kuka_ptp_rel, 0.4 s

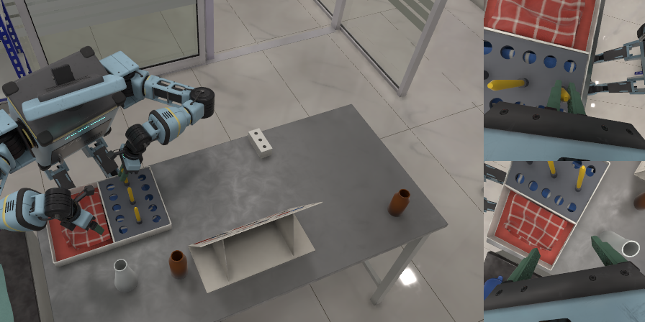R joints 131 43 -75 90 111 -103 -57, 521 -210 1044, -9 25 -96, 94 35 0, 100. L joints 122 32 -81 123 104 -74 -20, 362 14 942, -15 -40 -90, -94 35 0, 13. Torso joints 346. Base. Camera 1384 -398 2361, -43 44 -79, 68 73 4

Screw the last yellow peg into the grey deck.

R: PTP_REL {A1 -0.36, A2 -1.00, A3 -0.03, A4 -0.90, A5 -1.14, A6 2.72, A7 5.35}
L: PTP_REL {A1 -0.32, A2 -0.02, A3 -0.34, A4 0.18, A5 -0.62, A6 0.13, A7 0.08}
L: GRIP(0.0)
